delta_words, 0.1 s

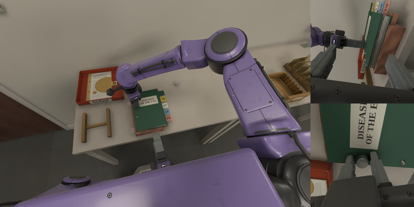R -108 608 354, 0 100 0, 49 0 -87, 32. L 6 588 150, -23 6 97, 1 100 -6, 94. Base. Head -12 60. Camera 684, 0 87 50, 100 0 0

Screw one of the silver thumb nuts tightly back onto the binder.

R up 1 ccw 7 L right 0 tipaway 0 B500500500
